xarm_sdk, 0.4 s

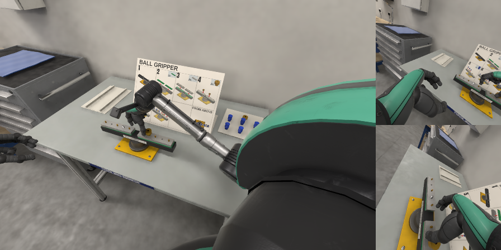R 537 -217 114, -2 0 -100, 100 6 -2, 65, tips 20 6 125, 24 86 126, 7 86 125, -10 40 66, -22 39 59. L 588 94 183, -15 -75 -64, -98 20 0, 40, tips 15 -19 124, 24 -75 125, 7 -74 125, -10 -40 66, -22 -39 59. Base. Head -42 43. Camera 72 -54 568, 53 -49 -70, -67 -74 2
right.set_servo_cartesian([536.8, -217.0, 114.3, -178.8, 0.1, 93.2])
right.set_gripper_position(574)
right.move_thumb(20.3, 6.4, 124.9)
right.move_index(23.7, 86.2, 125.6)
right.move_middle(6.5, 86.3, 125.4)
right.move_ring(-9.6, 39.9, 65.7)
right.move_little(-21.5, 39.5, 59.4)
left.set_servo_cartesian([587.7, 94.3, 183.0, 179.9, -50.1, -101.2])
left.set_gripper_position(356)
left.move_thumb(14.9, -19.3, 124.1)
left.move_index(24.1, -74.7, 125.4)
left.move_middle(6.7, -74.2, 125.0)
left.move_ring(-9.6, -40.2, 66.1)
left.move_little(-21.5, -39.3, 59.3)
base.move(0.0, 0.0, 0.0)
head.move(-42.0, 43.1)

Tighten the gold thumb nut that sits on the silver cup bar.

right.set_servo_cartesian([537.4, -237.1, 113.8, -179.0, 0.2, 93.3])
right.set_gripper_position(517)
right.move_thumb(11.8, 12.0, 123.7)
right.move_index(24.2, 86.4, 124.8)
right.move_middle(6.5, 86.6, 124.9)
right.move_ring(-9.7, 39.8, 65.7)
right.move_little(-21.3, 39.5, 59.4)
left.set_servo_cartesian([588.0, 93.3, 183.1, 179.8, -50.0, -101.2])
left.set_gripper_position(357)
left.move_thumb(15.1, -19.7, 124.2)
left.move_index(24.1, -74.4, 125.4)
left.move_middle(6.7, -73.8, 125.0)
left.move_ring(-9.6, -40.2, 66.2)
left.move_little(-21.4, -39.3, 59.4)
base.move(-0.1, -0.1, 0.0)
head.move(-41.8, 43.0)
